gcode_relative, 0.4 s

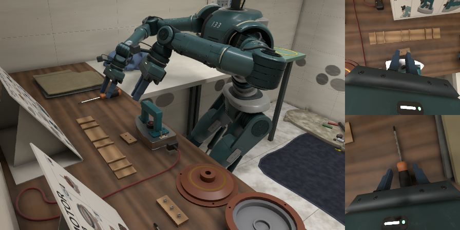R 570 -60 28, 45 21 -87, 41 -91 0, 54. L 451 317 184, 50 5 -86, 10 -99 0, 17. Base. Camera 494 1134 558, -17 -86 -48, -98 17 4

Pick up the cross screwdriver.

T1 G91 G1 X0.2 Y0.3 Z-10.9
